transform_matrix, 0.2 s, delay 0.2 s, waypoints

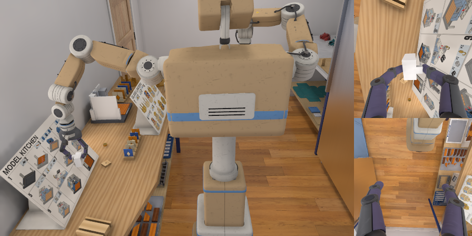R 392 -119 398, 0 0 -100, 0 100 0, 126, tips 0 -74 146, 0 74 147. L -25 653 219, 0 1 -100, -18 98 1, 35, tips 0 26 145, 0 -26 146. Base. Camera -1014 73 959, 87 10 -49, 8 -99 -7
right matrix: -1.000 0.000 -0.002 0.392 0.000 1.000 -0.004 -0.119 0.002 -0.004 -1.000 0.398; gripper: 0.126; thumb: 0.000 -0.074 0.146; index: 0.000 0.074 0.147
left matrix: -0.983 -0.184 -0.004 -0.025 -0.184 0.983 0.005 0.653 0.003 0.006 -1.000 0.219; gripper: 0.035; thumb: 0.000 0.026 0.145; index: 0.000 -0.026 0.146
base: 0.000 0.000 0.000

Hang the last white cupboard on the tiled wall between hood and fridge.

right matrix: -1.000 0.000 -0.001 0.391 0.000 1.000 -0.001 -0.119 0.001 -0.001 -1.000 0.398
left matrix: -0.968 -0.253 -0.005 0.003 -0.253 0.968 0.004 0.665 0.004 0.005 -1.000 0.257; gripper: 0.020; thumb: 0.000 0.010 0.140; index: 0.000 -0.002 0.137
base: -0.001 0.000 0.000
